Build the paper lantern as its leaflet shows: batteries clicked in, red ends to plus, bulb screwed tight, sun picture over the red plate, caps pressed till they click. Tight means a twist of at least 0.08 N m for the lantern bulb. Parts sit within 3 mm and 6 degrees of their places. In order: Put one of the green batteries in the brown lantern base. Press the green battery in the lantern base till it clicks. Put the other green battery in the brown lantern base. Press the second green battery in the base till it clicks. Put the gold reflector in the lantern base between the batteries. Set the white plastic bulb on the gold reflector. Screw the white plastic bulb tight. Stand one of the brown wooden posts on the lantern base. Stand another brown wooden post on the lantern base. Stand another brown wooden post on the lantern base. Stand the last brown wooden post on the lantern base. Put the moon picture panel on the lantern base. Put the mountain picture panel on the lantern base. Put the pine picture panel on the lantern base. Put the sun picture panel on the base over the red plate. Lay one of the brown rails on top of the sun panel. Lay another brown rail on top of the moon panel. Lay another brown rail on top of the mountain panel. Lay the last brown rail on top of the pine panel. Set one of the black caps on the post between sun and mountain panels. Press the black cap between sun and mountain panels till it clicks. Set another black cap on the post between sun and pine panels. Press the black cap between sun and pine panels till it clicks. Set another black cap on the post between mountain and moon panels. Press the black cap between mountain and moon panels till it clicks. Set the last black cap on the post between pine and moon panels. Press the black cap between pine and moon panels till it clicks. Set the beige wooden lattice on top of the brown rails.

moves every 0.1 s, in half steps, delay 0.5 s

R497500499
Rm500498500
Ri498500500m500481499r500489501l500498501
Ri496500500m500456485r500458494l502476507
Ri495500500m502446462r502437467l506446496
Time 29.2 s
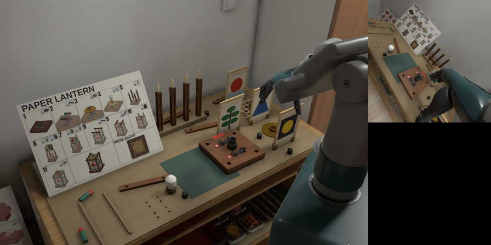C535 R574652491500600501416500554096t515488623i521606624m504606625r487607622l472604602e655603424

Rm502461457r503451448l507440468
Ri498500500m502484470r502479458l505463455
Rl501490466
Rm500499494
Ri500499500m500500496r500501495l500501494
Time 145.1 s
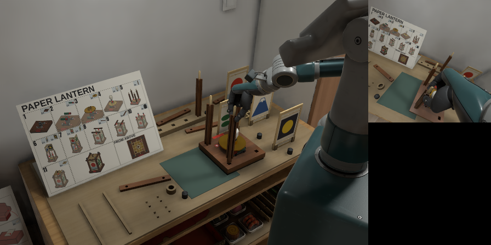C535 R539660489475596485448500585005t515532624i516559625m506545562r490543556l478542551e642598449

R501508496503500501500
R499510496
R499510496
R499510498
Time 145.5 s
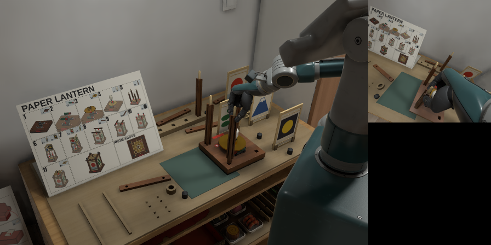C535 R539660489475596485448500585005t515532624i516559625m506545562r490543556l478542551e642598449

R499510498
R499510496
R499508496
R499508498
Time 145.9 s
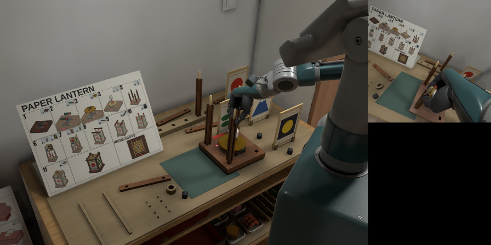C535 R539662488474596486448498585005t515532624i516559625m506545562r490543556l478542551e642598449

R499510498
R499508496
hold
hold
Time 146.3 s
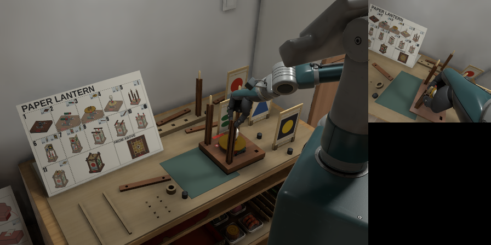C535 R539665488474596486448498585005t515532624i516559625m506545562r490543556l478542551e641598450

hold
Rt501505499i501494499
Rt500499500i500499500
Ri500501500
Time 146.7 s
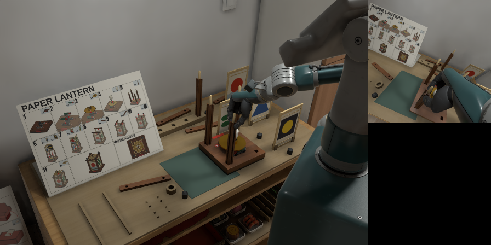C535 R539666488474596486448498585005t516532623i516559625m506545562r490543556l478542551e641598450

Rt500499500i500502500
R499500498t500499500i500502500
Rt500497500i500502500
Rt500491500i500510499m500499504r500498504l500499503
hold
Ri499507500m500499507r500498507l501498506
Rm500499507r500500504l501499503
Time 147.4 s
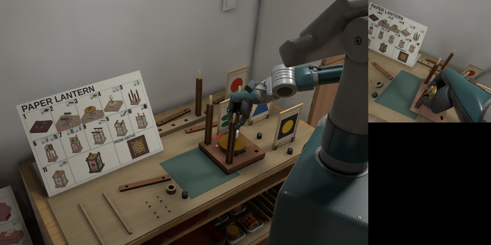C535 R539667488474596486448498585008t516531624i516562626m506545562r490543556l478542551e641598450

R499486498m500500506r500500504l500500503
R499464498t499499501m500500502l500500502
R501440496m500500502r500500502
R501420496m500500502r500500502l501500501
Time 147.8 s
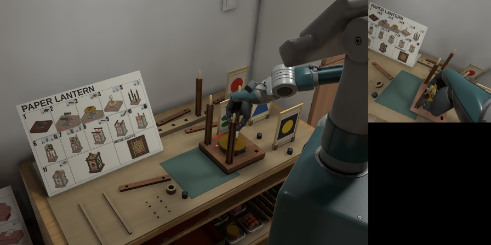C535 R539667488474596486448498585020t516523624i516571625m506544566r490541559l478541554e641598450

R495414510l501500501e503506497
R486416539r500499501
R477436571499498498500
R471466596
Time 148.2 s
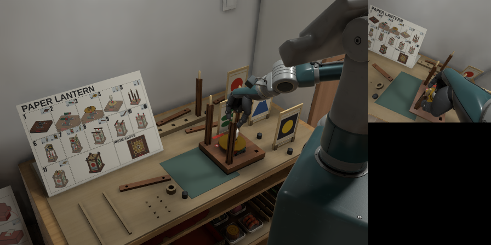C535 R539661488474596486448498585022t515521624i515572625m506544572r490541564l478540558e641598449

R467488610
R466496613
R466498613502500499500
R466498613
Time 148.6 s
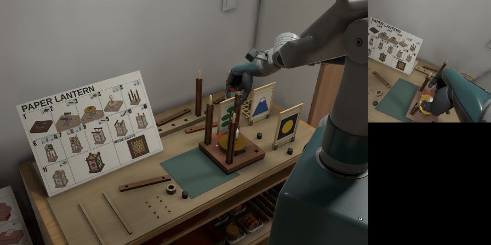C535 R538644494474596487448498585022t515521625i515572625m506543574r490540566l479539559e642599449

R468498612502500499500
R468498612
R469500610504500499500
R473504602
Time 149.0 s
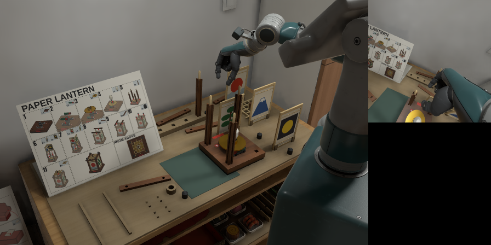C535 R531641518475596485447500585022t515521625i515572625m506543574r490540566l479539559e629604461

R476510591e386500526
R479532575
R482554561
R491572537
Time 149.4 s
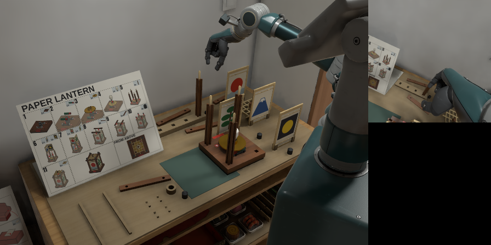C535 R524641543476596484446500584022t515521625i515572625m506543574r490540566l479539559e610612472

R497576509503500497500
R501564496
R497546491
R495524491
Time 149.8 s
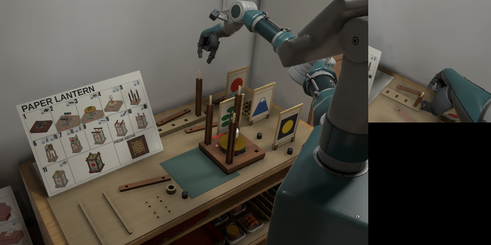C535 R519646562476596484446500584022t515521625i515572625m506543574r490540566l479539559e586613478

hold
hold
hold
hold
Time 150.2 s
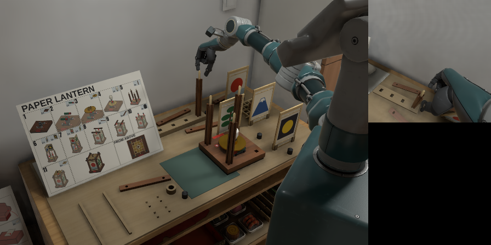C535 R518661565478596485446501584022t515521625i515572625m506543574r490540566l479539559e578618477

hold
R504496492
R503496491
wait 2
R497512492
R494524489
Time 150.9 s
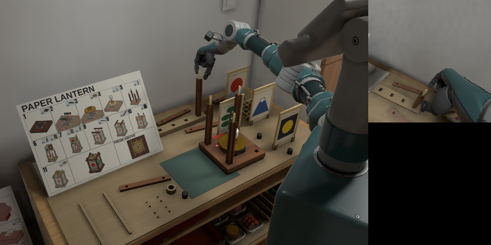C535 R517663565478596485446500584022t515521625i515572625m506543574r490540566l479539559e578619477

R494526489501502502500
R495520491
hold
R500500494
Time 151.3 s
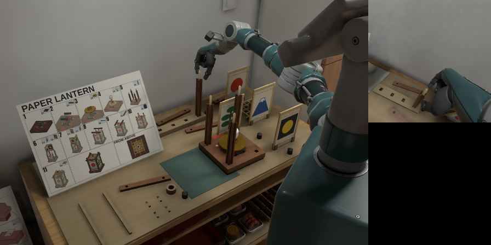C535 R518663564478596486446500584022t515521625i515572625m506543574r490540566l479539559e579620477

hold
hold
R501498496t500506500i500495500
hold
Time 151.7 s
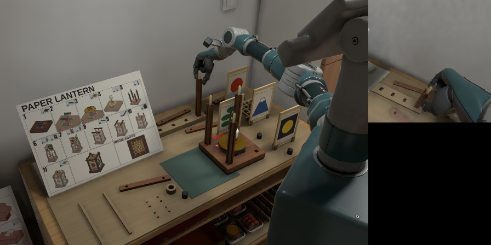C535 R516669563477596486447500585022t515521625i515572625m506543574r490540566l479539559e580622477

Rt500506500i500495500
Rt500505500i500495500
Rt500505500i500495500
Rt500505500i500495500
Rt500505500i500495500
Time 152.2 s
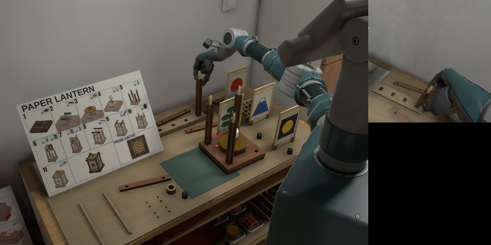C535 R516669563477596486447500585018t515524625i515570625m506543574r490540566l479539559e580622477

Rt500505500i501495500
Rt500502499i500497499
Rt501506498i501494498m500500499r500500499l500500499
Rt501509497i501491497m500500497r500500497l500500497
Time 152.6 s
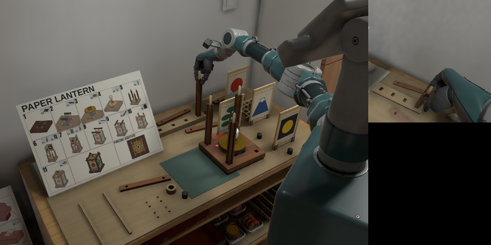C535 R516669563477596486447500584008t515530625i515564626m506544574r490540566l479539559e580622477

hold
R502484493t501510497m500500497r500500497l501501497
R502460493i502491497m500500497r500500497
R505430496m500500497l501501498
R513408500m500500497r500500497l500500498
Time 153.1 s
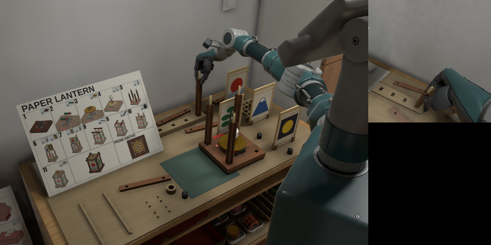C535 R516669563477596486447500585005t515532625i515561626m506544574r490540566l479539559e580622477

R518392502m500500497l500500498
R520382504m500500497r500501497l500500498
R523380501
R530382496t501508498i501492498m500500497l500501498
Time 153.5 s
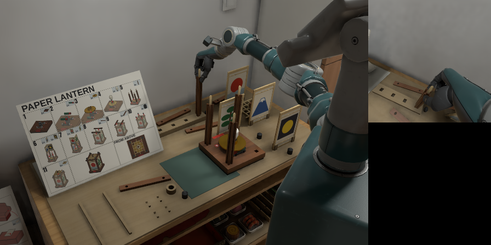C535 R516666563477596486447499585004t515534624i516561625m507544570r490540562l479540555e581621477

R549398483t501505499i500495499m500501499r500502499l500501500e520452497
R572426463r500501500l500500501
R593456450i500493498m500500502r500501501
R602484438t501507498i501492498
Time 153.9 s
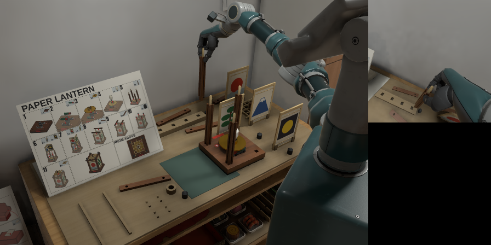C535 R519644565477596486447499585004t515534624i516561625m507544566r490540559l479541553e579612478

R601504430t500508497i501491497m499500500
R600512426498500501500t501510497i502490497m500500499r500500499l500500499
R598512427t501511497i502489497m500501498r500501498l500501499
R598512427497500503500t501512497
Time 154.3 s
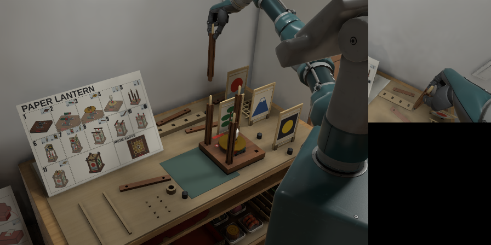C535 R529623562477596486447499585005t515533624i516562626m507545564r490542557l478541552e586604477

R590522423i501489496l500501499e604488427
R575538416i501488496m500500499e595496419
R548556412
R516572410
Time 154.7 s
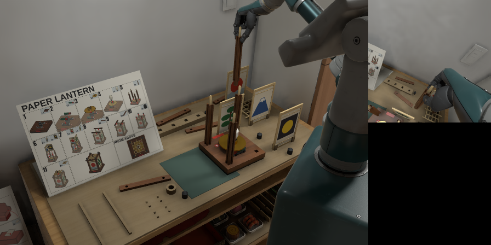C535 R551622549477596487447499585004t515533624i516561625m506544565r490542558l478541553e615607470

R490582413
R476584417498500501500
R473580427
R477572438
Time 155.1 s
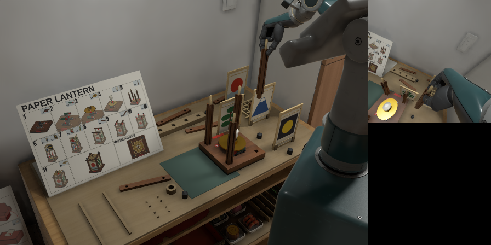C535 R570627532475596486447499585004t515534624i515560625m507545563r490543556l478542551e639605453

R483560457
R490548478
R497532492
R499516496
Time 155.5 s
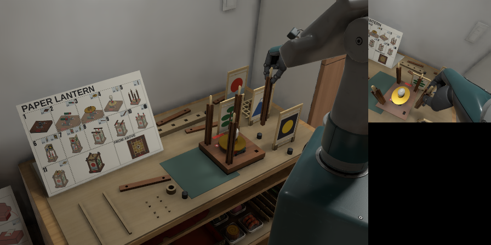C535 R570644514475596486447499585004t515533624i515560625m507545563r490543556l478542551e650603439

hold
hold
hold
hold
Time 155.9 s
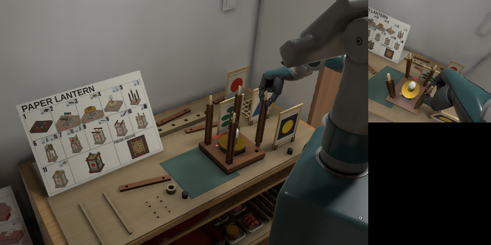C535 R566657505475596486447499585004t515533624i515560625m507545563r490543556l478542551e652602436

hold
R496500501
hold
hold
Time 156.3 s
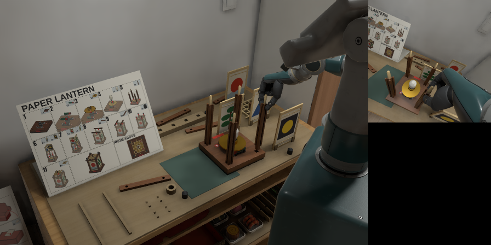C535 R566660504475596485447499585004t515533625i515560625m507545563r490543556l478542551e652602436

hold
R497500499
R499504496e502512499
R499508496501502502500e503508497
R499508496e500506500
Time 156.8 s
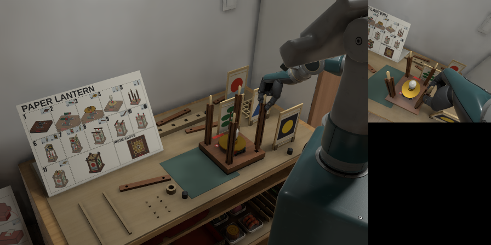C535 R566660505475596485447499585004t515533625i515560625m507545563r490543556l478542551e652602436

R499508498502500499500e499504503
R499508498e499502503
R499510498e499500503
R497510497
R497510497
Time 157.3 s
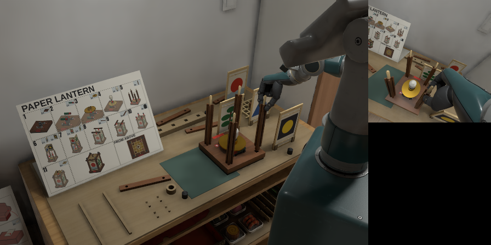C535 R566661505474596486448499585004t515533625i515560625m507545563r490543556l478542551e652603436

R499508498
R499508498
R499508498
R499510496
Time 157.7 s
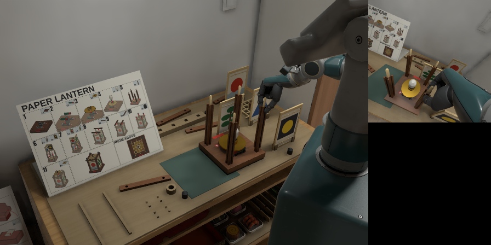C535 R566663505475596486448498585004t515533625i515560625m507545563r490543556l478542551e652603436

R499510496
R497508499
R497504499
hold
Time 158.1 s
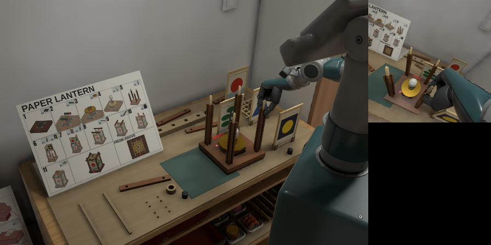C535 R566665505475596486448498585004t515533625i515560625m507545563r490543556l478542551e652603437

R499500498
hold
hold
hold
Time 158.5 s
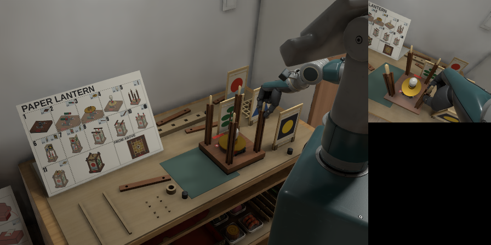C535 R566667505475596487448498585004t515534624i515560625m507545563r490543556l478542551e651603437

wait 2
Rt501508498i501493498
Rt500502500i500498500
Rt500499500i500501500
Rt500499500i500501500
Rt500498500i500502500
Rt500498500i500502500
Rt500493500i499506500m500500502r500499502l500499501
Ri500506500m500498506r500500504l501498504
Rm500499504r500499504l500499503
Rm500498505l501499505
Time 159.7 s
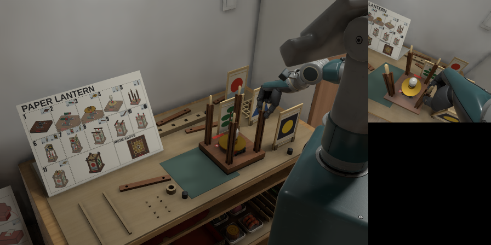C535 R566667505475596486448498585007t515532625i515562626m507545563r490543556l478542551e651603437

Rm500498504r500497504l500500503
Rm500499504r500498504
R499492496l500500502
R499470496m500501502r500500502
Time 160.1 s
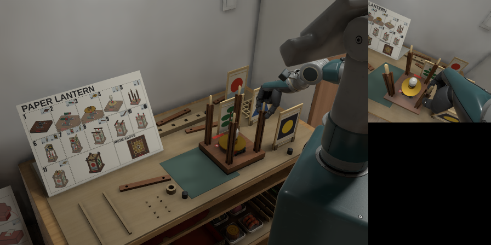C535 R566667505475596486448498585015t515526625i515568626m507544565r490542558l478541553e651603437

R499452498r500500502
R499444498m500501502l501499501
R497448497
R497458497
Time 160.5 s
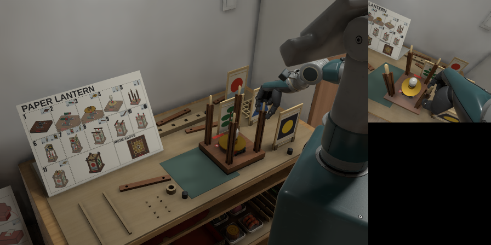C535 R566667505475596486448498585016t515524625i515569626m507542571r490540563l478540557e651603437

R499472498
R500486500
hold
hold
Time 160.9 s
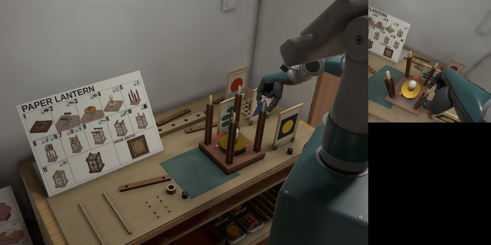C535 R566658505475596486448498585017t515524625i515569626m507543573r490540566l478540559e652602436

hold
hold
Rt500495501i500507501m499500507
Rt500483502i502518502m498504525
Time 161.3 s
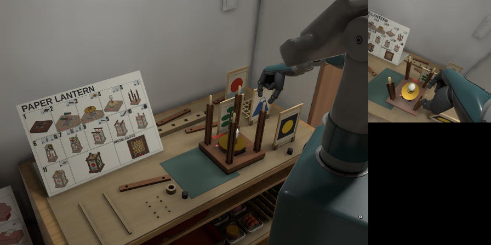C535 R566652505475596486448498585017t515524625i515569626m507543574r490540566l479539559e652602435

Rt500471500i505528500m497534546
Rt500470497i507527497m501559541
R499498496m501554521
Ri503508498m501531503
Rm501511499
hold
